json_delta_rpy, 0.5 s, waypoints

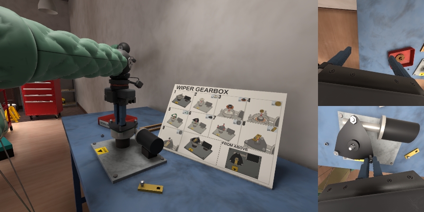R 636 -353 999, 0 0 -100, 51 -86 0, 12. L 809 274 1124, 0 0 -100, 0 -100 0, 110. Camera 518 -903 1183, 44 87 -22, 90 -44 3

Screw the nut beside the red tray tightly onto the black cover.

{"right": {"position": {"x": -0.1, "y": -0.1, "z": -1.6}, "rotation": {"roll": 0.0, "pitch": 0.1, "yaw": 2.5}, "grip": 0.07}, "left": {"position": {"x": 0.0, "y": 0.3, "z": -0.1}, "rotation": {"roll": -0.1, "pitch": -0.1, "yaw": 0.0}}}
